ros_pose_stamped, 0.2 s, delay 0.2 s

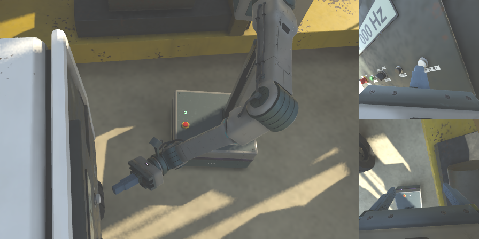R 724 -239 1084, 0 0 -100, 0 -100 0, 110. L 515 773 1171, 80 59 14, 57 -65 -51, 0. Camera 457 1095 2127, -11 -50 -86, -99 1 12
right_pose: {position: {x: 0.7244, y: -0.2391, z: 1.0842}, orientation: {x: 1.000, y: 0.000, z: -0.001, w: 0.001}}
right_gripper: {position: 0.1100}
left_pose: {position: {x: 0.5150, y: 0.7732, z: 1.1710}, orientation: {x: -0.656, y: -0.032, z: -0.627, w: 0.419}}
left_gripper: {position: 0.0000}

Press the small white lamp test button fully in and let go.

right_pose: {position: {x: 0.7245, y: -0.2391, z: 1.0841}, orientation: {x: 1.000, y: 0.000, z: -0.001, w: 0.001}}
left_pose: {position: {x: 0.5215, y: 0.7829, z: 1.1696}, orientation: {x: -0.668, y: -0.032, z: -0.617, w: 0.414}}
